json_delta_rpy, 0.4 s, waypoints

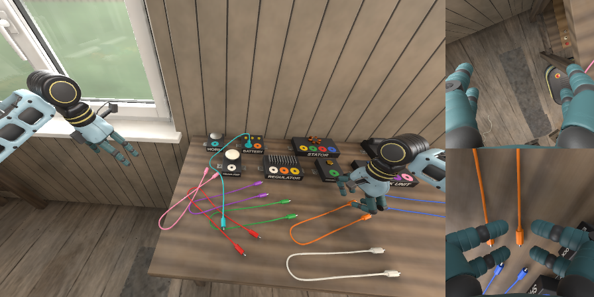R 454 -379 40, -1 3 -100, 92 40 0, 22, tips 19 -19 109, 19 19 109, -19 19 109, -19 -19 109. L 489 377 162, 16 -6 -98, -35 -94 0, 112, tips 19 66 131, 19 -66 131, -19 -66 131, -19 66 131. Base. Camera 136 7 527, 73 6 -68, 8 -100 0

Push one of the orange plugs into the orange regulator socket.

{"right": {"position": {"x": -0.6, "y": -0.2, "z": -10.4}, "rotation": {"roll": 0.2, "pitch": -0.1, "yaw": 0.4}, "thumb": {"thumb_x": 0.0, "thumb_y": -0.4, "thumb_z": 0.0}, "index": {"index_x": 0.0, "index_y": 0.0, "index_z": 0.1}, "middle": {"middle_x": 0.0, "middle_y": -0.2, "middle_z": -0.1}, "ring": {"ring_x": 0.0, "ring_y": -0.4, "ring_z": -0.2}}, "left": {"position": {"x": -0.2, "y": -0.2, "z": 0.1}, "index": {"index_x": 0.0, "index_y": -0.1, "index_z": -0.1}, "middle": {"middle_x": 0.0, "middle_y": -0.1, "middle_z": -0.1}}}
